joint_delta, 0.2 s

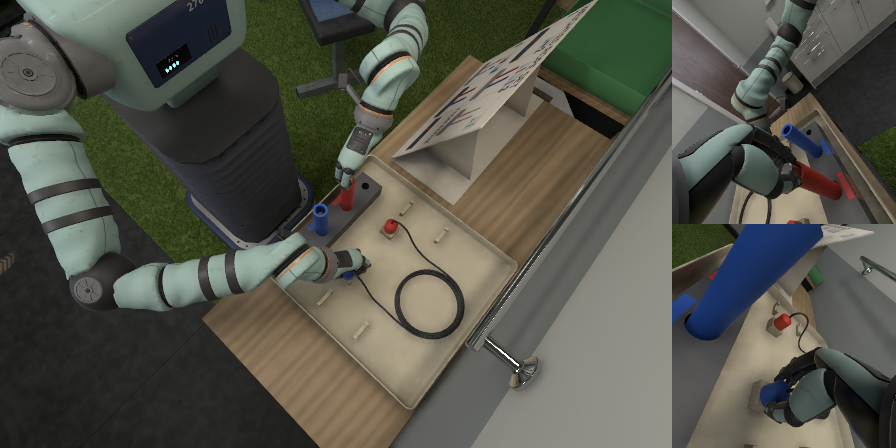R joints 61 41 -52 91 77 -64 6, 574 -75 764, 13 -7 -99, 46 89 0, 22, tips 13 22 104, 20 57 106, 5 57 105. L joints 60 43 -36 114 100 -88 19, 469 42 890, 1 -6 -100, -26 96 -6, 11, tips 13 -27 104, 20 -50 105, 6 -52 105. Torso joints 175. Base. Camera 669 -209 1469, -25 26 -93, 74 67 -1

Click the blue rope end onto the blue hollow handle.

R500500500500500500500485t501508499i500494499m500495499 L499501500501499501499503t500502500i500498500m500499500 B500500500
